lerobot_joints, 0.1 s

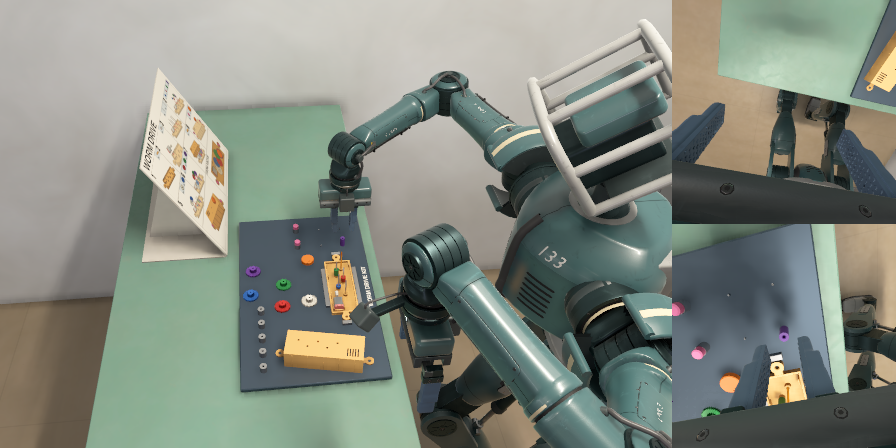R joints 81 79 -88 115 -94 85 -54, 380 -370 73, 0 0 -100, -100 -1 0, 28. L joints 131 51 -97 111 -57 103 -117, 359 208 327, 0 0 -100, 0 -100 0, 110. Torso joints 345. Base. Camera 544 720 1047, -10 -74 -66, -99 11 2
{"right_j1.pos": 81.2, "right_j2.pos": 79.3, "right_j3.pos": -87.7, "right_j4.pos": 115.5, "right_j5.pos": -94.5, "right_j6.pos": 84.9, "right_j7.pos": -54.0, "right_grip.pos": 26, "left_j1.pos": 130.8, "left_j2.pos": 51.0, "left_j3.pos": -97.4, "left_j4.pos": 111.4, "left_j5.pos": -56.9, "left_j6.pos": 103.1, "left_j7.pos": -117.4, "left_grip.pos": 100, "t1.pos": 345.3, "forward.pos": 0.0, "left.pos": 0.0, "turn_left.pos": 0.0}

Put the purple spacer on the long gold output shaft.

{"right_j1.pos": 79.5, "right_j2.pos": 79.0, "right_j3.pos": -88.6, "right_j4.pos": 115.1, "right_j5.pos": -96.0, "right_j6.pos": 82.7, "right_j7.pos": -53.8, "right_grip.pos": 26, "left_j1.pos": 130.8, "left_j2.pos": 51.0, "left_j3.pos": -97.5, "left_j4.pos": 111.5, "left_j5.pos": -57.0, "left_j6.pos": 103.1, "left_j7.pos": -117.4, "left_grip.pos": 100, "t1.pos": 345.4, "forward.pos": -0.1, "left.pos": -0.2, "turn_left.pos": 0.0}
